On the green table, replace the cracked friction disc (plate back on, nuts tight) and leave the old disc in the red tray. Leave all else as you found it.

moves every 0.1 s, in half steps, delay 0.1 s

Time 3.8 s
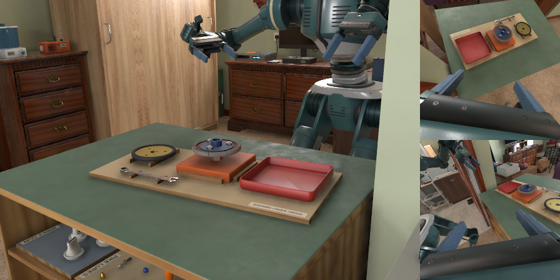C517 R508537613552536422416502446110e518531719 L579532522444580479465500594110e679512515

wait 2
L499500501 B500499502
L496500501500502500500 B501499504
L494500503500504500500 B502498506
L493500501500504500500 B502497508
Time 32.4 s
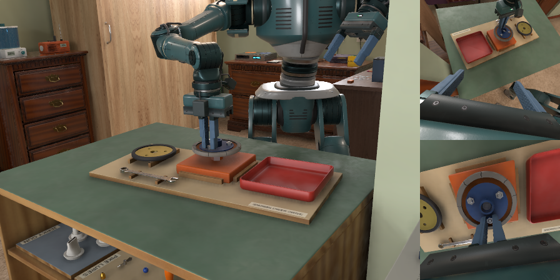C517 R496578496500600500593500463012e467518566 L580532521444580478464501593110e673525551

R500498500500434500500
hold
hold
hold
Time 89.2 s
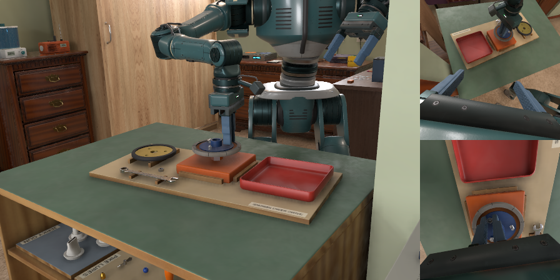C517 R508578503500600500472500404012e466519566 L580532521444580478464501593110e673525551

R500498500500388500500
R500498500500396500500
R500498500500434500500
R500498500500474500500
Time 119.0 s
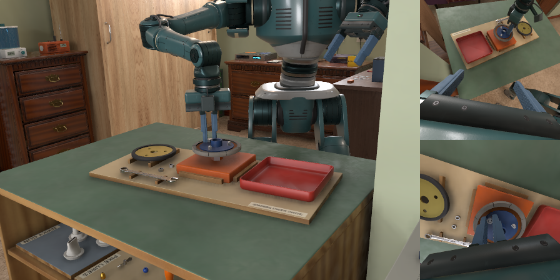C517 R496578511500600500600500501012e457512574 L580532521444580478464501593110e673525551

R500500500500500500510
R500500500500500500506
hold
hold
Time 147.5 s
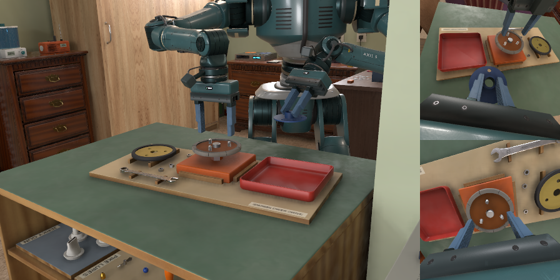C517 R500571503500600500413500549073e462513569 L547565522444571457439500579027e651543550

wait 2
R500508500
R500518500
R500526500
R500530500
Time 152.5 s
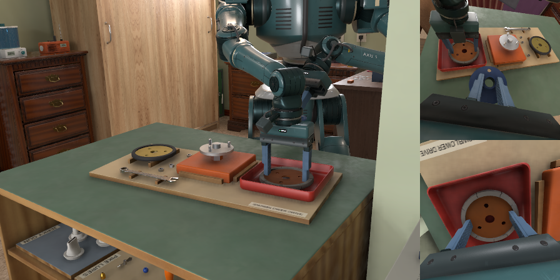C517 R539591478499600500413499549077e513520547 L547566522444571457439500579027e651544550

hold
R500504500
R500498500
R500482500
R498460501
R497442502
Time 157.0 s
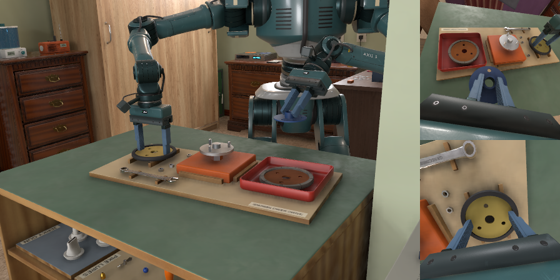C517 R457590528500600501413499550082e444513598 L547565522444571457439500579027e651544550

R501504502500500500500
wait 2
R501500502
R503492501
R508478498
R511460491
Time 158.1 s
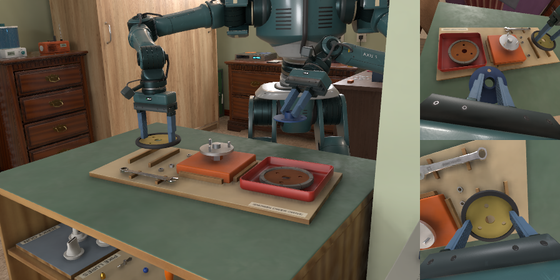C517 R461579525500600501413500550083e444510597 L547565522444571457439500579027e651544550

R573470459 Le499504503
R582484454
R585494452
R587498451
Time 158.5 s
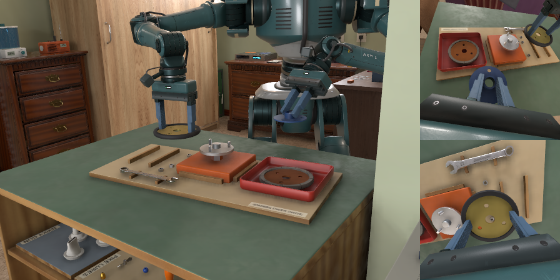C517 R476572517500600501413499550083e449510586 L547566522444571457439500579027e651544551

R580500455
R570500461
R554502470
R541502478
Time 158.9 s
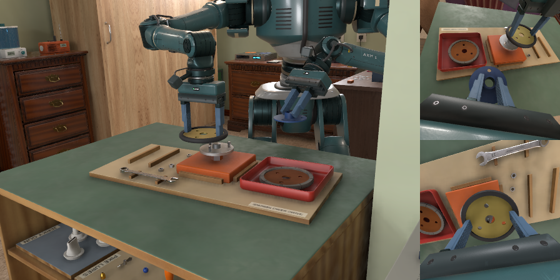C517 R493572507499600501413499550083e458513573 L547566522444571457439500579027e651544551

R525500487499500498500
R514500492
hold
R502498499
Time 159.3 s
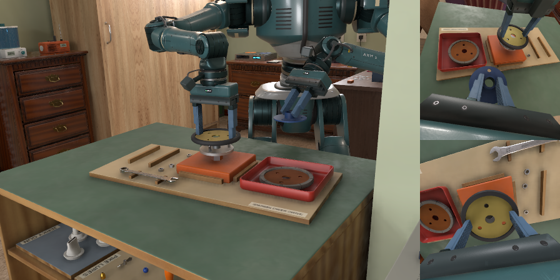C517 R500573504500600500413500550083e462513568 L547566522444571457439500579027e651544551

hold
hold
R500500500
R500504500
R498508501
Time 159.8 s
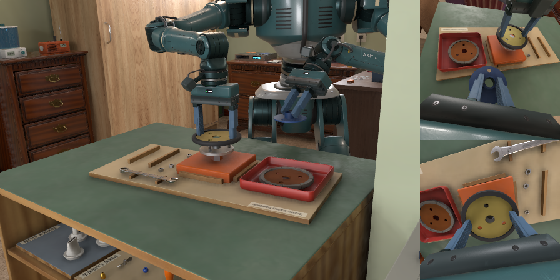C517 R500573503500600500413500550083e462514568 L547566522444571457439500579027e651544551

R498510501501500502500
R500512500
R502512499
R500512500
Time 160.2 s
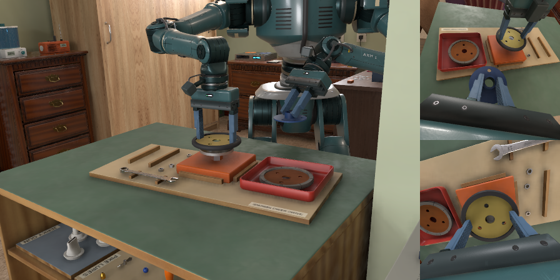C517 R500576503499600501413499550083e463515568 L547566522444571457439500579027e651544551

R498512501
R500510500
R500508500
R501506502
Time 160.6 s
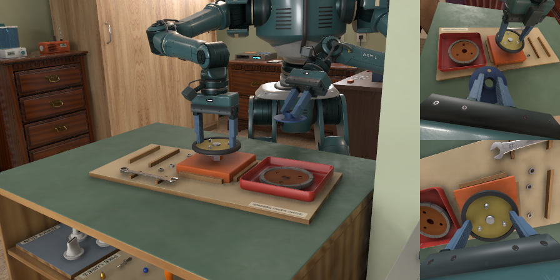C517 R500579503499600501413499549083e463516568 L547566522444571457439500579027e651544551

R501504502
R500502500
hold
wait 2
R500500500500500500490
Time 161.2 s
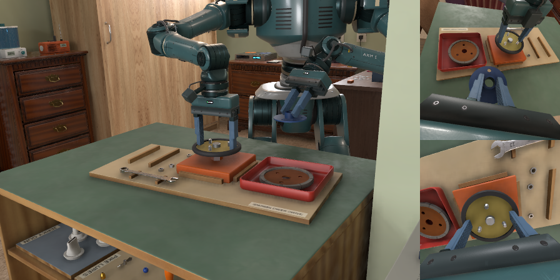C517 R500580503499600500413499549083e463516568 L547566522444571457439500579027e651544551

hold
hold
hold
R500496500
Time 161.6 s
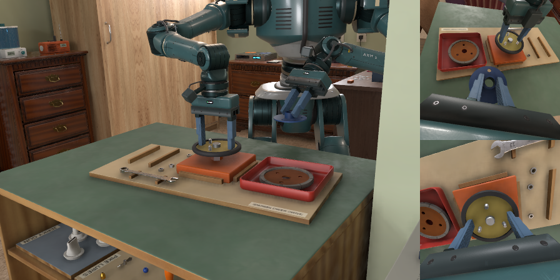C517 R500580503499600500413499549073e463516568 L547566522444571457439500579027e651544551

R500490500
R500478500
R499466503
R491460505500502500460
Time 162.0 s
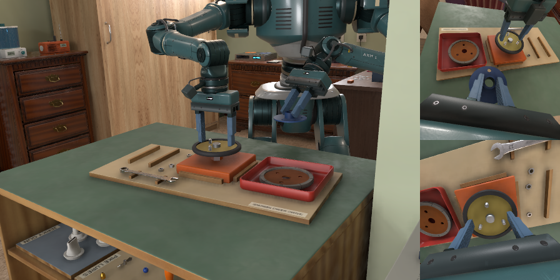C517 R500577503499600500413499550073e463515568 L547566522444571457439500579027e651544551

R480462510500504500460
R463470520500508500460
R444478531499510498460
R429486537499514498468 L495500499
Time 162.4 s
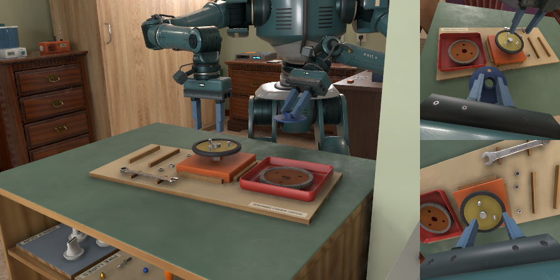C517 R494569507499600500415499553050e459512571 L547566522444571457439500579027e651544551

R418490542500516500500 L485500495
R420494541500514500500 L470500488500496500500
R427494538500512500500 L452500482500494500500
R444496531500510500500e476484542 L435502476500492500500
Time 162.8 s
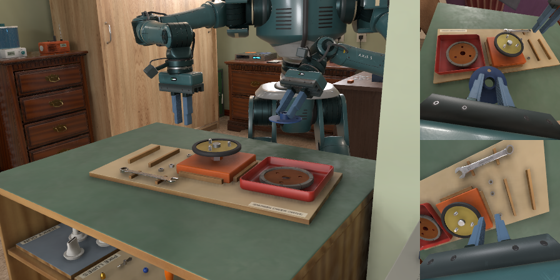C517 R477567515500600499421500562022e450510584 L542566520445571456437500578027e647544550

R461496521500508500500 L419504469500490500500
R478498511 L411504464500488500500
L407502465500488500500e397494499
L407502465501488502500
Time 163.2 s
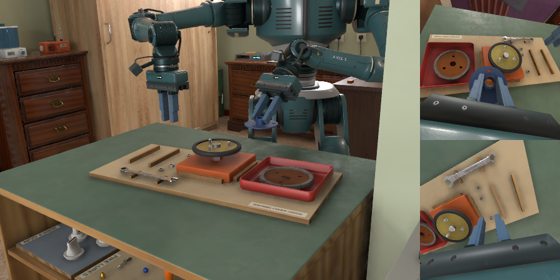C517 R470566519500600499424501565022e446507591 L525567513449571452432500573027e629543547

L410502465499490503500
L416504468498490501500
L428508473500490500500
L447512481
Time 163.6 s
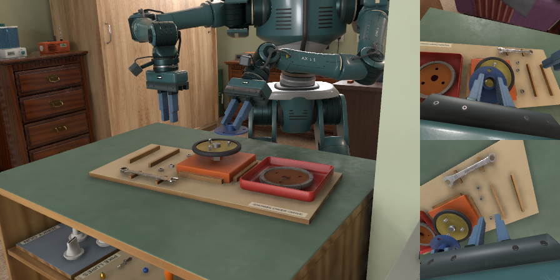C517 R470566519500600499424500565022e446508591 L506568505453571448426500567027e607539549

L464512486499496503500
L482512492
L492510498
L497506499500500500500
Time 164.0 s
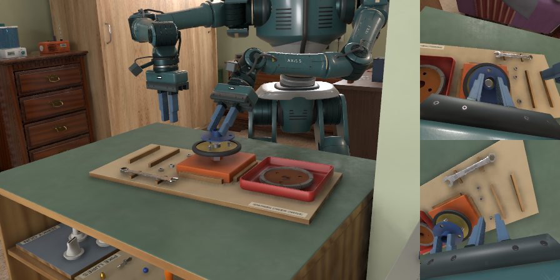C517 R470567519500600499424500565022e446508591 L499571503454571447424499565027e597536551

L500502500
hold
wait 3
L500500500500498500500
L499504498501496497500
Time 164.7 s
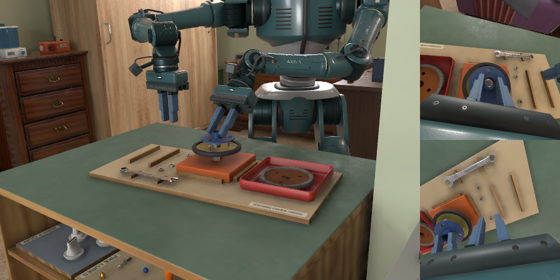C517 R470567519500600499424500565022e446508591 L499572503454571447424499565027e597536552

L496508498501494497500
L496510498500494500500
L499512498
L500512500
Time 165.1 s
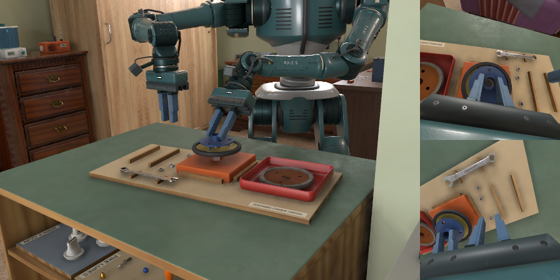C517 R470567519500600499424500565022e446508591 L498574502457571445422500562027e594536553

L500512500
L500512500
L500508500
L500504500
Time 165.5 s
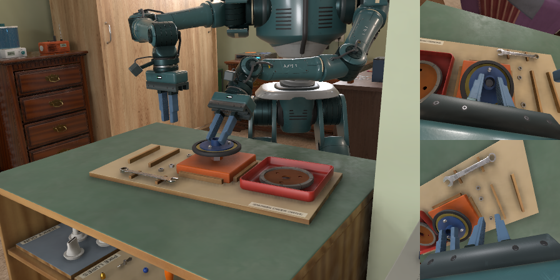C517 R470567519500600499424500565022e446508591 L498577502456571445422500562027e594537553

hold
hold
L500502500502500499510
L500500500502500499509
hold
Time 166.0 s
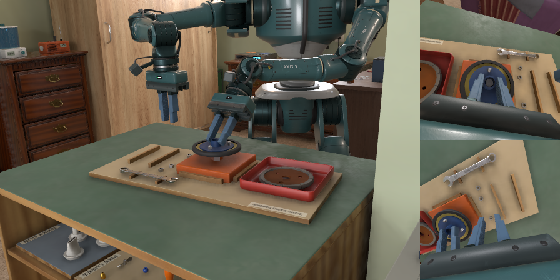C517 R470566519500600499424500565022e446508591 L498577502456572445422500562028e594537554

hold
hold
L504496502
R501502502 L507488508
R506508506500494500500 L514478512
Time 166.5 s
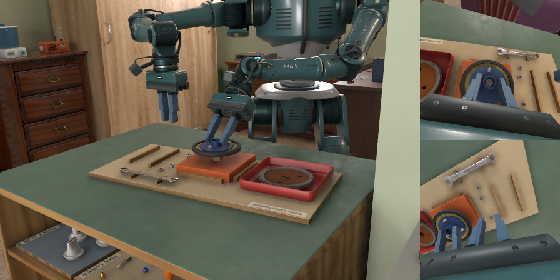C517 R470567519500600499424500565022e446508591 L499576502457572446422500562036e594537553

R512518509500486500500 L526470517
R522532517500474500500 L545468517
R530544524500464500500 L562470519498502501500
R537552527500460500500 L582478516498504501500
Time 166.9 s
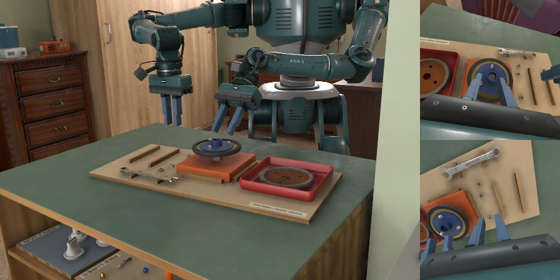C517 R473571521500600500418500557022e446509592 L504571506457572446422500562036e601538551

R537556527501460502500 L596484513500504500500e595524488
R528550520501468502500 L602486511500504500500e601520494
R517540513500478500500 L605488512500506500500e606514498
R509528507 L607490511499506498500e606508502
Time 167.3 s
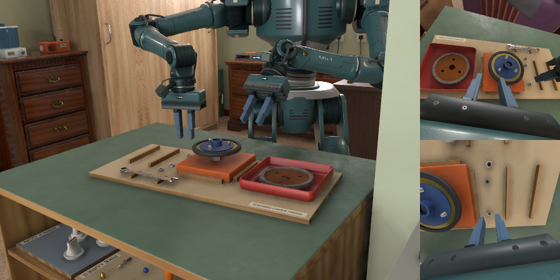C517 R480582527500600500405500532022e446512592 L524566509454571446424500565036e622543548

R504520502 L607490511501506497500e606504507
R500514500500500500500 L605488512500506500500
R500508500 L605490512500504500500
L607490511500504500500
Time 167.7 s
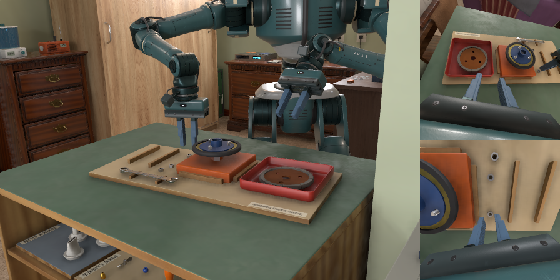C517 R481587528500600500404500528022e447514592 L547564512452571448427500568036e645544549

L603490513500506500500
L592490510500506500500
L578492510
L557494506500502500500
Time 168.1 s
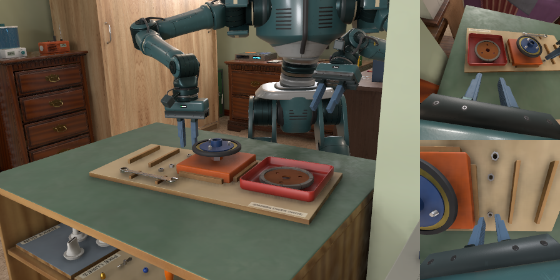C517 R481587528500600500404500528022e447514592 L568561514450571450429500571036e667539555

L534496503
L515498502
L504500500
hold
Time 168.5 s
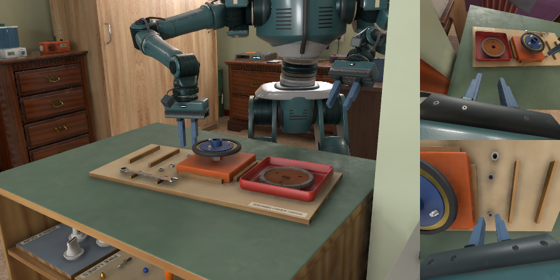C517 R481587528500600500404500528022e447514592 L577560515450570450430500571036e676536560

hold
R500506500500500500497
R500514500500500500497
R501522502
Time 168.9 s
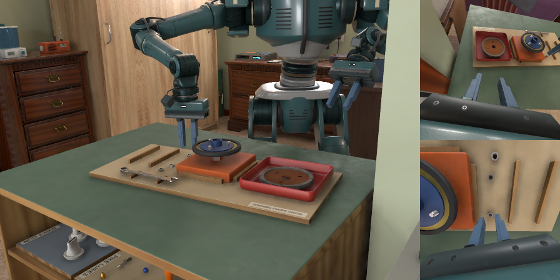C517 R481587528500600500404500528019e447514592 L577560515450571450430500571036e676536560

R499528503
R499526503
R500522500
R502516499
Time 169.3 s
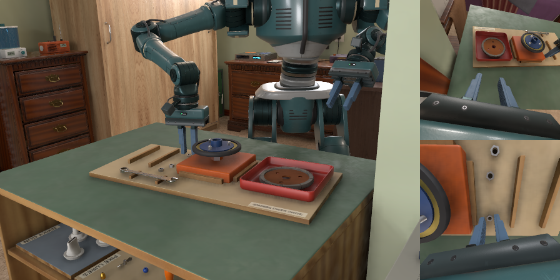C517 R481593528500600500404500528019e447516592 L577560515450571450430500571036e676536560

R500510500
hold
L500500500
R498504501500500500488
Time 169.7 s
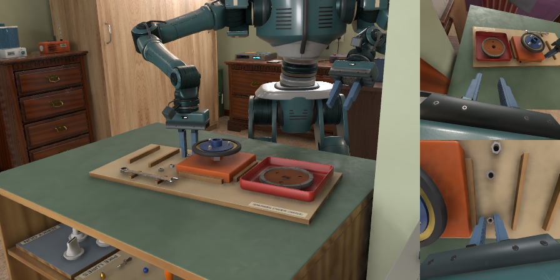C517 R481595528500600500404500528019e448517591 L577560515450571450430500571036e676536560

hold
hold
hold
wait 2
R500494500499496498500
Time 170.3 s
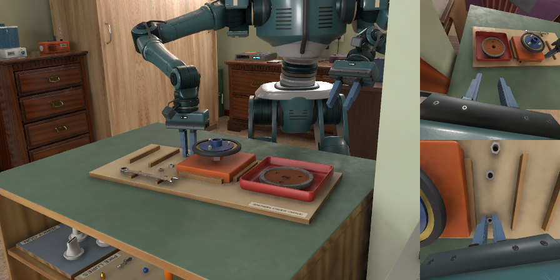C517 R481595528500600500404500528012e448517591 L577560515450571450430500571036e676536560

R500484500499492498500
R499460498500480500500
R502438499500466500500
R506424494500452500500
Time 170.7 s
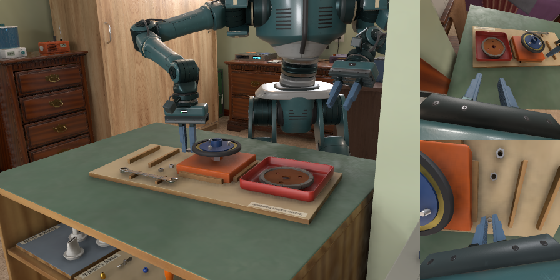C517 R481589528500600500401500516012e447515592 L577560515450571450430500571036e676536560

R513422487500442500500
R528434469500436500500e512478465
R541454452500434500500
R548476444501440502500
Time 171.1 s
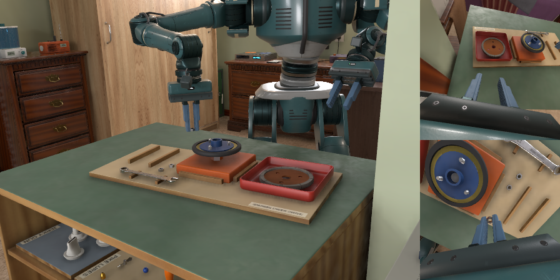C517 R485574523500600500404500473012e447510590 L577560515450571450430500571036e676536560

R550490443500448500500
R540496453498462501500
R524498470498476501500
R511500487499488498500
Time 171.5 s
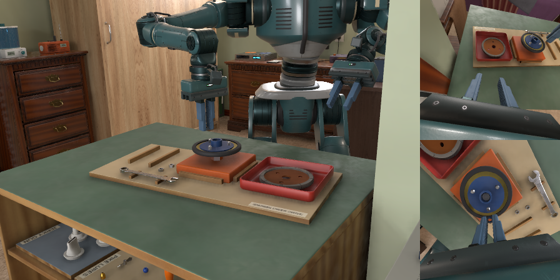C517 R494571512500600500419500442012e454510577 L577560515450571450430500571036e676536560

R502500496499496498500
R500500500
hold
hold
R502508499
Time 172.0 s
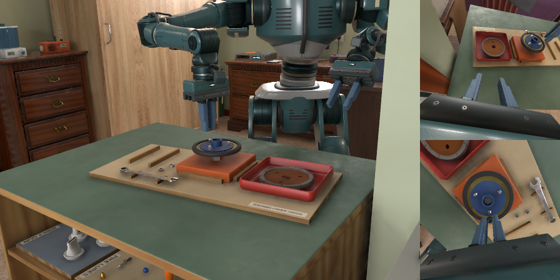C517 R495571511500600499421500439012e456511576 L577560515450571450430500571036e676536560

R502516499
R502522496
R502524496
R502522499
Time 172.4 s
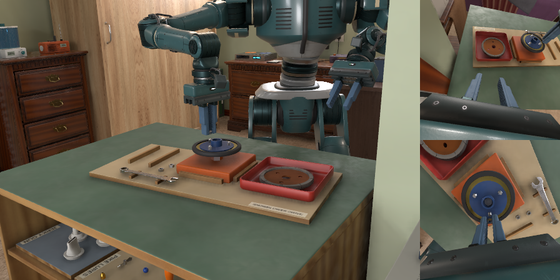C517 R495574511500600500421500439012e456512575 L577560515450571450430500571036e676536560

R500518500
R500512500
R500508500
hold
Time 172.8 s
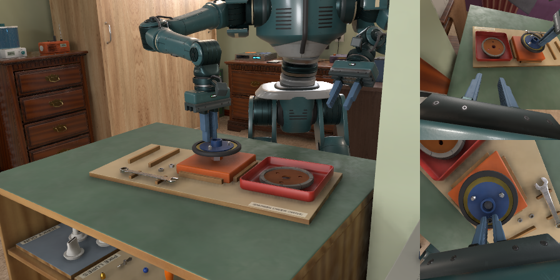C517 R496578511500600500421500439012e457513575 L577560515450571450430500571036e676536560

hold
R500504500500544500500
R500504500502586499500
R500504500502602499500
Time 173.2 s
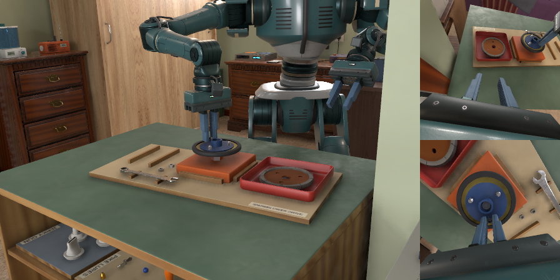C517 R496578511500600499409500458012e457513575 L577560515450571450430500571036e676536560

R500504500502604499500
R500504500502606499500
R500504500502606499500
R500504500502606499500
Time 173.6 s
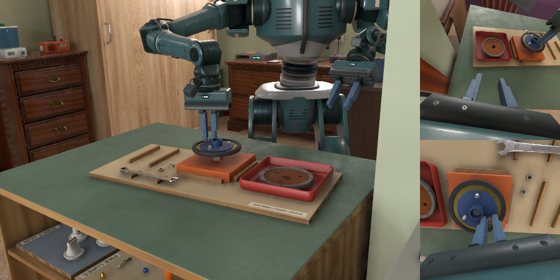C517 R496578511500600500405500533012e457515575 L577560515450571450430500571036e676536560

R500504500502608499500e500500500
R498504501502608499500
R498504501503604501500
R498504501503604501500
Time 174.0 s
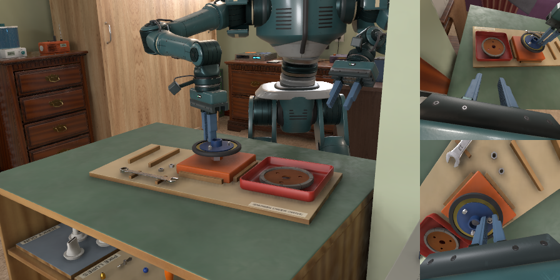C517 R496578511500600499456501590012e457516575 L577560515450571450430500571036e676536560

R498504501502606499500
R498504501500606500500
R498504501502600499500
R498502501502564499500
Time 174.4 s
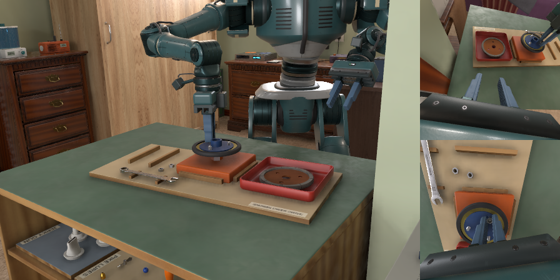C517 R496578510500600499532501595012e457518575 L577560515450571450430500571036e676536560

hold
hold
hold
R498502501501500502510
R498502501501500502506
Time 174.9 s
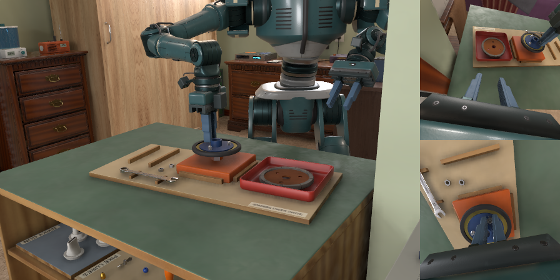C517 R496578510500600499548500587012e458518576 L577560515450571450430500571036e676536560

R500502500
hold
R502492499500494500500
R500478500500480500500
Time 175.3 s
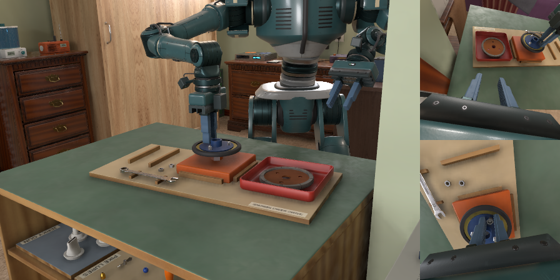C517 R496578511500600500548500587018e458518575 L577560515450571450430500571036e676536560

R500476500500452500500
R500486500500418500500
R500498500500396500500
R500500500500390500500
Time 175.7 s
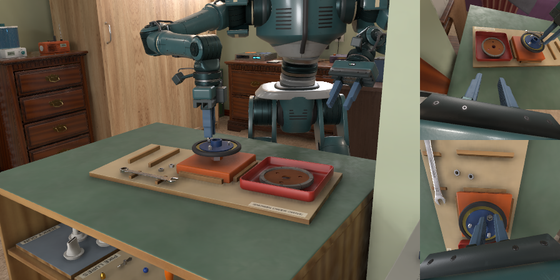C517 R496575511500600500515500599018e457516575 L577560515450571450430500571036e676536560

R500500500500390500500
R500500500499388498500
R500500500499388498500e497488499
R500500500498390501500
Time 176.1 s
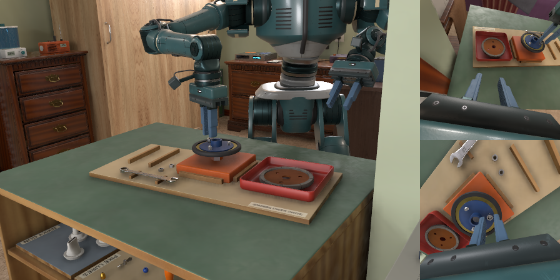C517 R496575511500600500437500578018e457515575 L577560515450571450430500571036e676536560

R501500497498390501500
R500500500500388500500
R500500500500390500500
R500500500498388501500
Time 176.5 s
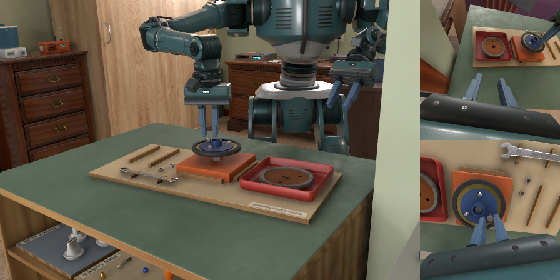C517 R496575510500600500400500507018e457513575 L577560515450571450430500571036e676536560

R500500500498388501500
R500500500500390500500
R500500500500390500500
R500500500500390500500
